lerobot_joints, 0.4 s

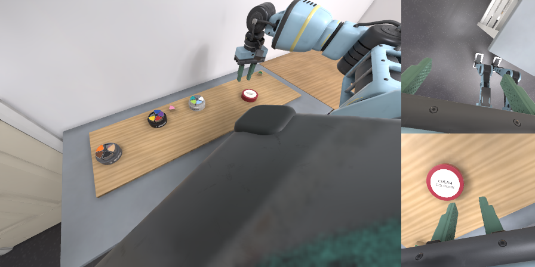R joints 148 86 -115 91 -88 93 38, 428 -587 909, 0 0 -100, 56 83 0, 35. L joints 6 114 39 132 115 -85 53, 360 318 998, -1 0 -100, 0 -100 0, 110. Torso joints 361. Base. Head -46 54. Camera 181 -52 1252, 41 -42 -81, -72 -70 0
{"right_j1.pos": 148.1, "right_j2.pos": 86.4, "right_j3.pos": -115.0, "right_j4.pos": 91.4, "right_j5.pos": -88.1, "right_j6.pos": 92.8, "right_j7.pos": 38.4, "right_grip.pos": 32, "left_j1.pos": 6.4, "left_j2.pos": 114.0, "left_j3.pos": 39.0, "left_j4.pos": 131.6, "left_j5.pos": 115.1, "left_j6.pos": -84.9, "left_j7.pos": 53.2, "left_grip.pos": 100, "t1.pos": 360.7, "forward.pos": 0.0, "left.pos": 0.0, "turn_left.pos": 0.0, "pan.pos": -45.8, "tilt.pos": 54.4}

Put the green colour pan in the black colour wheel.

{"right_j1.pos": 146.3, "right_j2.pos": 92.1, "right_j3.pos": -110.1, "right_j4.pos": 77.0, "right_j5.pos": -92.6, "right_j6.pos": 96.1, "right_j7.pos": 19.2, "right_grip.pos": 32, "left_j1.pos": 6.4, "left_j2.pos": 114.1, "left_j3.pos": 39.0, "left_j4.pos": 131.6, "left_j5.pos": 115.1, "left_j6.pos": -84.9, "left_j7.pos": 53.3, "left_grip.pos": 100, "t1.pos": 360.7, "forward.pos": -0.2, "left.pos": 0.0, "turn_left.pos": 0.0, "pan.pos": -45.8, "tilt.pos": 54.3}
